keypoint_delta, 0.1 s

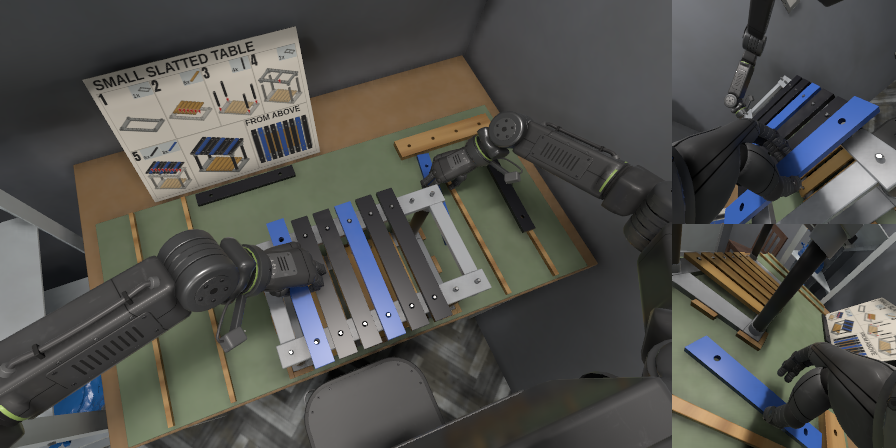R 254 780 414, 0 100 0, -98 0 -20, 40, tips 12 13 105, 20 66 106, 6 66 105, -8 33 55, -18 33 50. L -48 587 138, 0 100 0, -94 0 -35, 25, tips 13 -21 105, 20 -58 105, 5 -58 105, -9 -36 47, -18 -35 43. Base. Camera 847, 2 92 38, 100 -2 0

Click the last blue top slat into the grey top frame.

R501523499504500501495500499t500500500i500500500m500501500r500500500l500500500 L500505500514500506486500495t502478493i499511497m500510497r500501500l501501501 B500500500
